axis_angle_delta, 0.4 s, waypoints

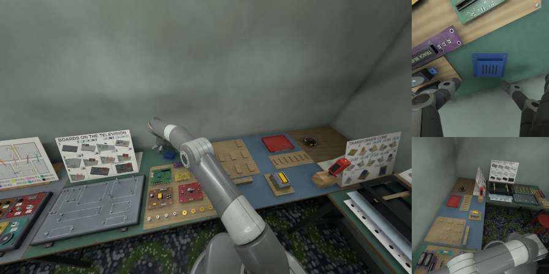R 629 554 79, 26 -3 -97, 9 100 -1, 82, tips 0 -54 176, 30 125 157, 0 51 178, -30 124 157. Base. Camera 22 173 824, 72 14 -68, 20 -98 0

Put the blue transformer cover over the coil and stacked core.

position: 0.4 3.4 -2.4; rotation: 0.16 -0.35 0.92 3.1; gripper: 8.2; thumb: 0.0 0.0 0.0; index: 0.0 0.0 0.0; middle: 0.0 0.0 0.0
base: 0.0 0.0 0.0
